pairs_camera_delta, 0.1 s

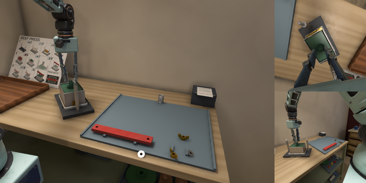R -317 -70 843, -4 91 41, -96 8 -28, 32. Base. Camera 440, 5 -91 -40

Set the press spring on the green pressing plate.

position x=+28 y=-16 z=-7 rotation rx=-0.7 ry=-1.9 rz=-1.3 | base forward=+0 left=+0 turn_left=+0.0
